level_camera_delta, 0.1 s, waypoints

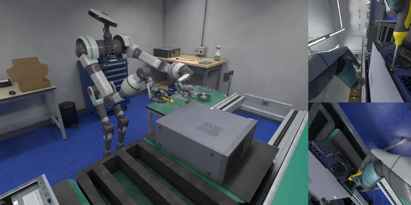R 75 469 1101, 86 20 -46, -25 97 -4, 7, tips 23 38 153, 25 75 155, 9 56 79. L 205 389 950, 39 48 -79, 76 32 57, 24, tips 21 -27 153, 22 -89 155, 9 -54 93. Base. Camera 1496, 0 41 91, 100 1 0

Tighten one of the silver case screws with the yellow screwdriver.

R502515502503502481493t504522493i503479492m500500500 L501500501500499500499t500500500i500500500m500500500 B500500500
